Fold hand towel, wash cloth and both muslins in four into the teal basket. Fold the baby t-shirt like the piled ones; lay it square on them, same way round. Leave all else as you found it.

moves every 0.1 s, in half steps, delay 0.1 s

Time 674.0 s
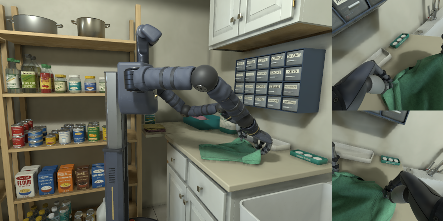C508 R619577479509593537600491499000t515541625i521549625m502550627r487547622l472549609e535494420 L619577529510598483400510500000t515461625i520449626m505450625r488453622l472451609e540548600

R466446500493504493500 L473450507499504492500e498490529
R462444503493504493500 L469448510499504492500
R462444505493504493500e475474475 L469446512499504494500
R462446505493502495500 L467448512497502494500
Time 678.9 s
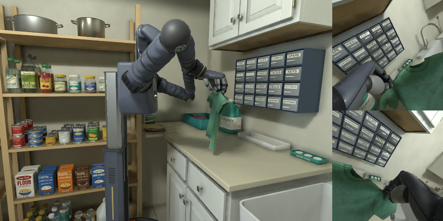C508 R570508487538591513592463491000t515542625i521549625m502550627r487547622l472549609e509462404 L576508543535592480408537510000t515461625i520449626m505450625r488453622l472451609e547521620

hold
hold
hold
hold
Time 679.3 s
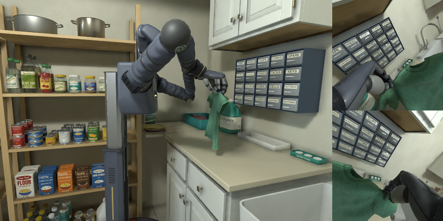C508 R570508487538591514592463491000t515542625i521549625m502550627r487547622l472549609e509462404 L576508543535592480408537510000t515461625i520449626m505450625r488453622l472451609e547521620

hold
hold
hold
hold
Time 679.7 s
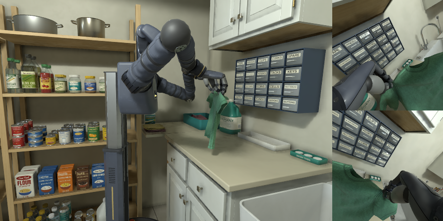C508 R570508487538591514592463491000t515542625i521549625m502550627r487547622l472549609e509462404 L576508543535592480408537510000t515461625i520449626m505450625r488453622l472451609e547521620

hold
hold
hold
hold
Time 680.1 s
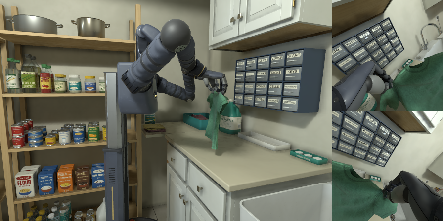C508 R570508487538591514592463491000t515542625i521549625m502550627r487547622l472549609e509462404 L576508543535592480408537510000t515461625i520449626m505450625r488453622l472451609e547521620

hold
hold
hold
hold
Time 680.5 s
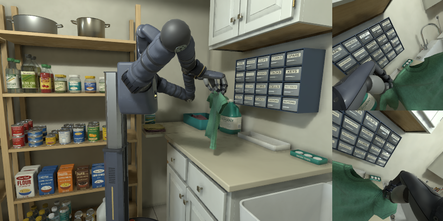C508 R570508487538591514592463491000t515542625i521549625m502550627r487547622l472549609e509462404 L576508543535592480408537510000t515461625i520449626m505450625r488453622l472451609e547521620

hold
hold
hold
hold
hold
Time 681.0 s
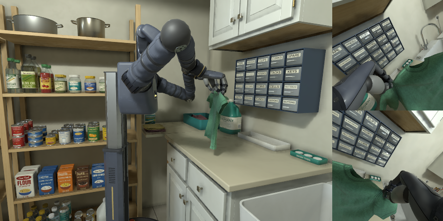C508 R570508487538591514592463491000t515542625i521549625m502550627r487547622l472549609e509462404 L576508543535592480408537510000t515461625i520449626m505450625r488453622l472451609e547521620

hold
hold
R509500505500500498500 L506500503500500498500
R517500510500498496500 L513500508500498496500e491490523
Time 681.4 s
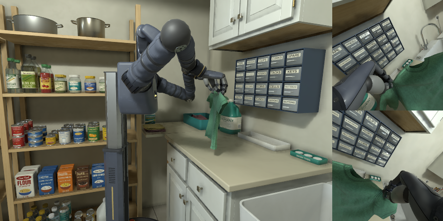C508 R570508487538591514592463491000t515542625i521549625m502550627r487547622l472549609e509462404 L576508543535591480408537510000t515461625i520449626m505450625r488453622l472451609e547521620

R524502513500496496500 L516500514500496496500e489484528
R526502515500496496500 L518502516500496496500e487486528
R528502515500496496500 L520502516500496496500
R528500515501496496500 L520502516501496496500
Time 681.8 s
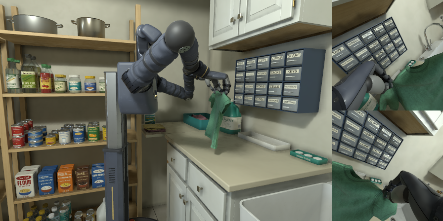C508 R576509490541590514591460493000t515542625i521549625m502550627r487547622l472549609e512463407 L580509546538590480409540507000t515461625i520449626m505450625r488453622l472451609e545519625

R530500514501496496500 L520502516501496496500
R532502514499496494500 L520502516501494494500
R532502516499496494500 L522502515499494494500
R532502518501496494500 L524502517500494496500
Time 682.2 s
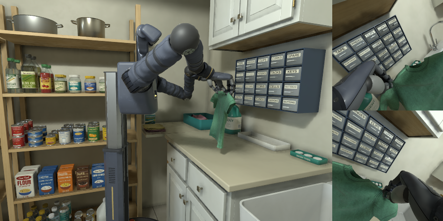C508 R583509493543589515590457496000t515542625i521549625m502550627r487547622l472549609e516464409 L585509550542589483410544504000t515461625i520449626m505450625r488453622l472451609e543519628

R532502518501496494500e518502514 L525502519500494496500
R534502518501494494500 L524500517501496494500
R534502518500494496500 L524502517501496494500
R534502518500494496500 L525502519501494494500
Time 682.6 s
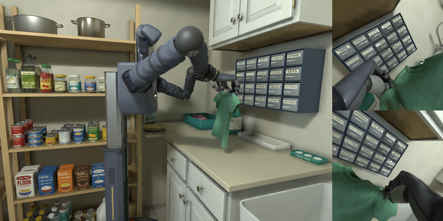C508 R590509497546587518588453499000t515542625i521549625m502550627r487547622l472549609e521465412 L590509554546587485412547501000t515461625i520449626m505450625r488453622l472451609e541520631

R537500520501496494500 L525502519499494494500
R537502520501496494500 L525502519499494494500
R535502520501494494500e518506518 L527502519501494494500
R534502518499494494500e516504516 L527502519501494494500e492510503
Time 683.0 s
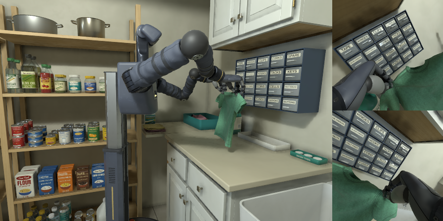C508 R598510501548585520587450502000t515542625i521549625m502550627r487547622l472549609e525467416 L596510558550585487414550497000t515461625i520449626m505450625r488453622l472451609e538521633

R536502518499494494500e518506518 L524502517501494494500
R536502518501496494500 L524502517501494494500
R534502518501496494500 L525502519499496494500
R534502518501494494500 L525504519500496496500
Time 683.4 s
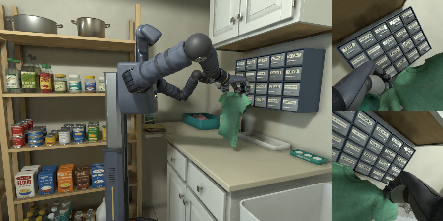C508 R606510505551583521584447506000t515542625i521549625m502550627r487547622l472549609e529468420 L602510562554583490416554494000t515461625i520449626m505450625r488453622l472451609e537522634

R534500518499494494500 L525502519501494496500
R532502516499496494500 L522502515501494494500
R532502516501496494500 L522502515499494494500
R532502514501496496500e514506518 L522502515500496496500
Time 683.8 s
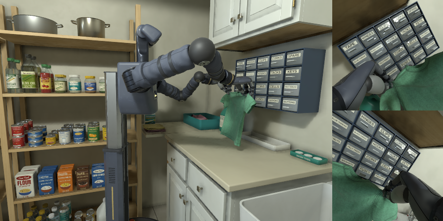C508 R614511509554581523582443509000t515542625i521549625m502550627r487547622l472549609e533471423 L607511566558581492418557491000t515461625i520449626m505450625r488453622l472451609e535523635

R530502516501496496500e514506518 L522500515501496496500
R528500515499496494500e514508518 L520502516501496494500
R526502515500496496500e512508515 L518502514499496494500
R524502513501496496500e512510515 L518502514500496496500
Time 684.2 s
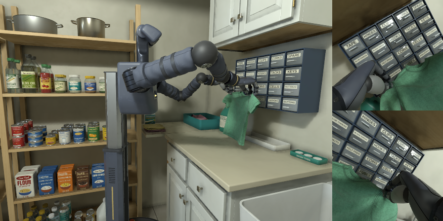C508 R621511513556579525580441512000t515542625i521549625m502550627r487547622l472549609e536473427 L612511569561579494421560489000t515461625i520449626m505450625r488453622l472451609e534523636

R524502511501496496500 L516500512501496496500
R521500509500496496500 L513500510501496496500
R513500504 L509500507
R502500502
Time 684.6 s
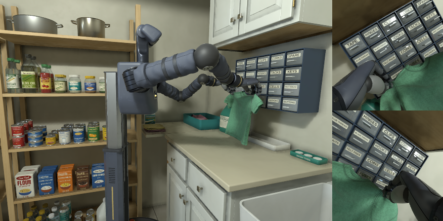C508 R626511515557578527578439514000t515542625i521549625m502550627r487547622l472549609e538474430 L616511572563578496423562487000t515461625i520449626m505450625r488453622l472451609e533524636

hold
hold
hold
hold
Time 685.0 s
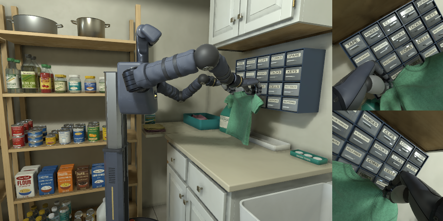C508 R625511515557578527578438514000t515542625i521549625m502550627r487547622l472549609e539475430 L616511572563578496423562487000t515461625i520449626m505450625r488453622l472451609e533524636

hold
R500500500
hold
hold
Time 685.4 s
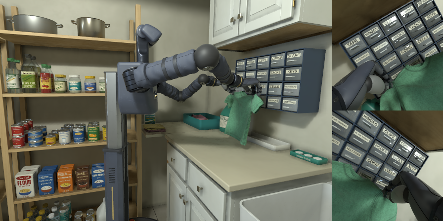C508 R626511515557578527578438514000t515542625i521549625m502550627r487547622l472549609e539475430 L616511572563578496423562487000t515461625i520449626m505450625r488453622l472451609e533524636

hold
hold
hold
hold
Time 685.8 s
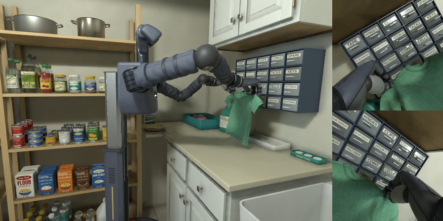C508 R626511515557578527578438514000t515542625i521549625m502550627r487547622l472549609e539475430 L616511572563578496423562487000t515461625i520449626m505450625r488453622l472451609e533524636

hold
hold
hold
hold
